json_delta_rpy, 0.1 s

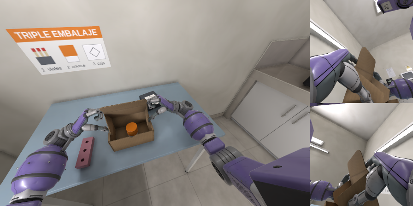R 465 -79 183, -6 97 -25, 21 26 94, 67, tips 17 -8 123, 15 104 124, 6 43 75, -10 40 66. L 464 84 182, -5 -97 -23, -21 24 -95, 75, tips 15 16 120, 15 -105 124, 6 -44 74, -10 -40 66. Base. Camera 140 -24 529, 71 -22 -67, -29 -96 0

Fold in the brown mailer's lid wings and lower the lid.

{"right": {"position": {"x": 0.1, "y": 0.3, "z": -0.2}, "grip": 0.71, "thumb": {"thumb_x": -1.4, "thumb_y": 0.0, "thumb_z": 0.0}}, "left": {"grip": 0.79}}
